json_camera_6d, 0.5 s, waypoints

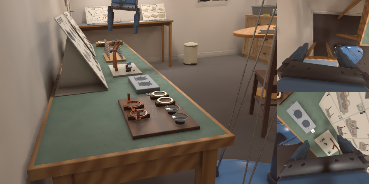R -61 -250 969, -9 96 26, -97 -14 18, 94. L 252 6 239, -12 95 30, -9 -31 95, 94. Base. Camera 302, -4 -94 -35
{"right": {"position": [-0.061, -0.250, 0.969], "rotation": [-0.209, 0.242, -0.948, -0.974, -0.137, 0.180], "gripper": 0.094}, "left": {"position": [0.252, 0.006, 0.239], "rotation": [-0.989, -0.088, -0.120, -0.088, -0.309, 0.947], "gripper": 0.094}, "base": [0.000, 0.000, 0.000]}

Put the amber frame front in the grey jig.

{"right": {"position": [-0.061, -0.242, 0.980], "rotation": [-0.003, 0.237, -0.972, -0.995, -0.101, -0.022], "gripper": 0.085}, "left": {"position": [0.222, 0.005, 0.256], "rotation": [-0.981, -0.167, 0.101, 0.142, -0.253, 0.957], "gripper": 0.085}, "base": [0.000, 0.000, 0.000]}
